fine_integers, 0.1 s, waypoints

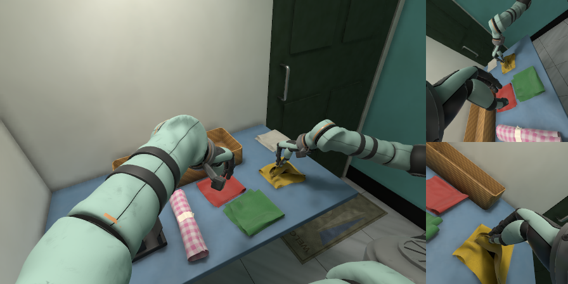R 564 -3 850, 10 24 -97, 99 5 12, 0, tips 10 32 106, 18 39 104, 3 42 107. L 439 274 1005, 10 -1 -99, -47 88 -5, 23, tips 12 -22 105, 18 -57 105, 4 -57 105. Base. Camera 88 427 1370, 77 -31 -56, -42 -91 -8
56389,-295,85029,-20757,-22072,-3756,0,1016,3211,10557,1784,3917,10447,298,4164,10654,43934,27399,100522,-7441,29509,-485,2259,1239,-2169,10458,1767,-5679,10507,393,-5697,10497,0,0,0

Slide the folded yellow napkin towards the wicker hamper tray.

56467,851,83787,-21391,-22497,-3201,0,1391,4627,10127,1663,3177,10175,331,3632,10369,44003,27411,100544,-7520,29493,-400,2293,1216,-2137,10457,1757,-5686,10511,354,-5703,10473,-28,-52,1
